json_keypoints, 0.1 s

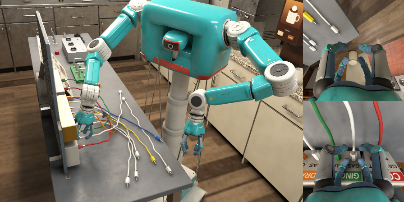R 567 -149 79, 20 -11 -97, 94 31 16, 39, tips 0 -27 123, 26 0 123, 0 26 123, -26 0 123. L 388 308 143, 21 12 -97, -93 34 -16, 37, tips 0 25 123, 26 0 123, 0 -25 123, -26 0 123. Base. Camera 1183 664 881, -69 -50 -52, -61 79 6
{"right": {"points": [543.3, -135.6, 195.7, 539.5, -158.0, 74.2, 595.1, -139.6, 83.5], "thumb": [0.0, -26.6, 123.0], "index": [26.1, 0.0, 123.1], "middle": [0.0, 26.1, 123.0], "ring": [-26.3, 0.0, 123.0]}, "left": {"points": [362.9, 293.9, 259.3, 361.4, 317.9, 138.3, 414.4, 298.4, 147.3], "thumb": [0.0, 25.3, 123.4], "index": [25.6, 0.0, 123.0], "middle": [0.0, -25.4, 123.1], "ring": [-25.8, 0.0, 123.3]}, "base": [0.0, 0.0, 0.000]}

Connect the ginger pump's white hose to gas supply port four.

{"right": {"points": [524.9, -131.6, 226.3, 521.4, -153.8, 104.9, 575.9, -135.7, 113.9], "thumb": [0.0, -25.8, 123.3], "index": [25.8, 0.0, 123.4], "middle": [0.0, 26.0, 123.6], "ring": [-26.7, 0.0, 123.0]}, "left": {"points": [356.8, 275.6, 259.9, 358.9, 298.4, 138.7, 408.3, 271.4, 147.9], "thumb": [0.0, 25.1, 123.3], "index": [26.0, 0.0, 123.3], "middle": [0.0, -25.4, 123.0], "ring": [-25.9, 0.0, 123.4]}, "base": [-0.3, 0.0, 0.001]}
